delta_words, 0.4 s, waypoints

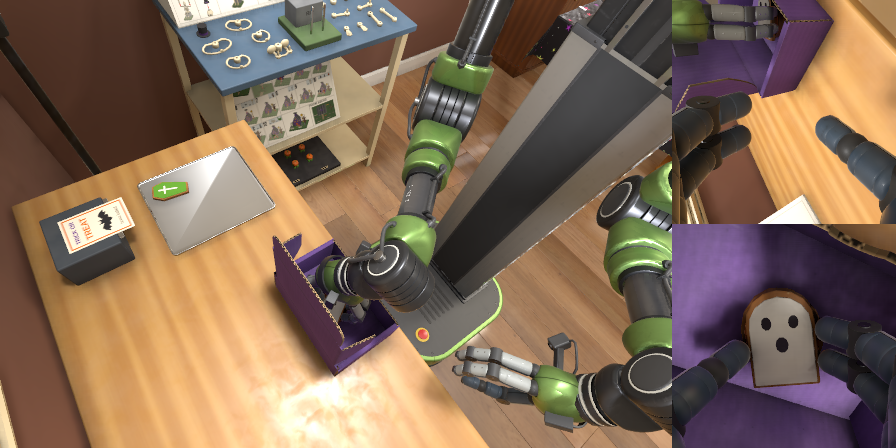R 69 666 219, 0 100 0, 89 0 -45, 42, tips 0 -30 145, 12 28 146, -12 29 147. L 263 560 84, -78 56 30, 48 83 -29, 40, tips 0 29 146, 12 -28 147, -12 -28 147. Base. Camera 1486, 9 86 51, 99 -11 0

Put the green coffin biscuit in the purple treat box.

R right 3 up 46 away 13 tipnear 10 tipleft 5 open 13t500495500i500508500m500506500 L right 0 tipaway 0 close 1t500499500i500500500m500500500 B500500500
